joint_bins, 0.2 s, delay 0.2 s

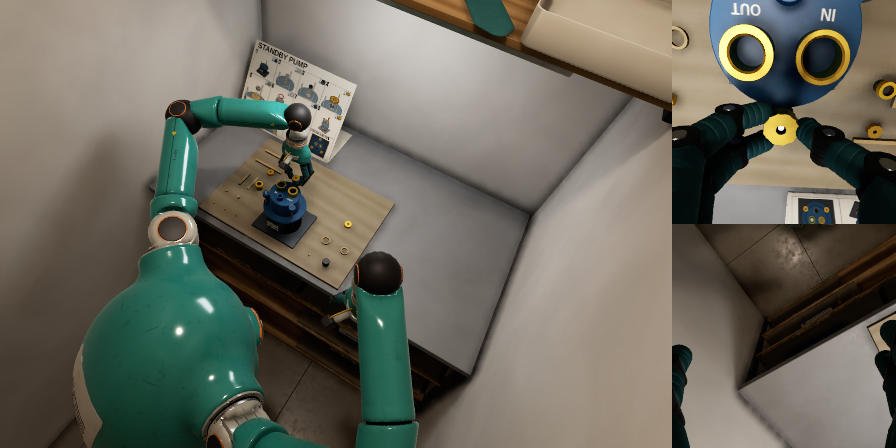R joints -5 140 77 104 -39 104 154, 325 -180 359, 0 0 -100, 0 100 0, 126, tips 0 -75 146, 12 74 147, -12 74 147. L joints 113 95 -72 105 -73 97 158, 466 361 182, 0 0 -100, -50 86 0, 14, tips 0 16 145, 12 -16 146, -12 -14 146. Torso joints 400. Base. Camera 72 -377 1145, 36 45 -82, 87 -49 11

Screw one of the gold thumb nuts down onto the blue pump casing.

128 128 128 128 128 128 128 255 128 128 128 128 128 128 128 128 128 122 127 135 127 127 130 37 0 128 128 128 128 128 128 128 128 128 128 128 128 128
